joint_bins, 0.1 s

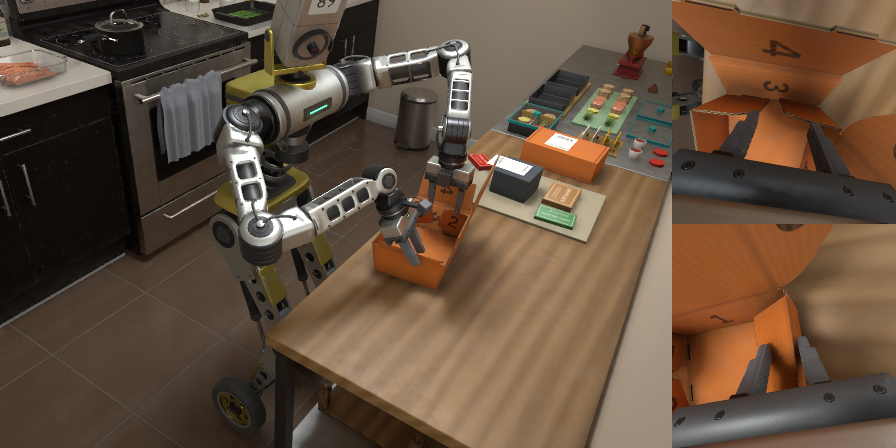R joints 63 40 -68 118 -128 82 -119, 464 -93 922, 46 21 -86, 20 -97 -13, 34. L joints 111 32 -116 104 -78 71 -19, 431 122 935, 3 0 -100, 100 8 3, 60. Torso joints 390. Base. Camera 844 -1085 1684, -43 71 -56, 83 56 7

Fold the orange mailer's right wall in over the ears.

128 125 124 126 122 133 131 57 128 128 128 127 128 128 128 143 128 128 128 128
